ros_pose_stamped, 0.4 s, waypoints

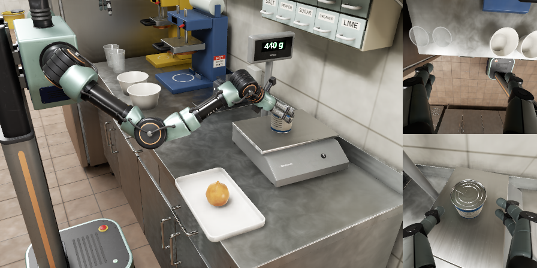R 725 -442 187, 74 18 -65, 25 -97 1, 96, tips 0 -57 146, 12 56 146, -12 56 147. L 401 578 386, 0 0 -100, 0 -100 0, 126, tips 0 75 145, 12 -74 147, -12 -74 147. Camera -35 -1370 761, 39 78 -49, 89 -45 0
right_pose: {position: {x: 0.7250, y: -0.4418, z: 0.1870}, orientation: {x: -0.900, y: -0.115, z: -0.417, w: 0.049}}
right_gripper: {position: 0.0956}
right_thumb: {thumb_x: 0.0000, thumb_y: -0.0568, thumb_z: 0.1456}
right_index: {index_x: 0.0115, index_y: 0.0560, index_z: 0.1463}
right_middle: {middle_x: -0.0115, middle_y: 0.0557, middle_z: 0.1465}
left_pose: {position: {x: 0.4012, y: 0.5779, z: 0.3862}, orientation: {x: -1.000, y: 0.000, z: 0.001, w: 0.000}}
left_gripper: {position: 0.1261}
left_thumb: {thumb_x: 0.0000, thumb_y: 0.0751, thumb_z: 0.1454}
left_index: {index_x: 0.0115, index_y: -0.0741, index_z: 0.1465}
left_middle: {middle_x: -0.0115, middle_y: -0.0741, middle_z: 0.1465}

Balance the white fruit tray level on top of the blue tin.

right_pose: {position: {x: 0.7053, y: -0.4467, z: 0.2045}, orientation: {x: -0.900, y: -0.116, z: -0.416, w: 0.050}}
right_gripper: {position: 0.0959}
right_thumb: {thumb_x: 0.0000, thumb_y: -0.0570, thumb_z: 0.1455}
right_index: {index_x: 0.0115, index_y: 0.0561, index_z: 0.1463}
right_middle: {middle_x: -0.0115, middle_y: 0.0560, middle_z: 0.1465}
left_pose: {position: {x: 0.4012, y: 0.5778, z: 0.3862}, orientation: {x: -1.000, y: 0.000, z: 0.001, w: 0.000}}
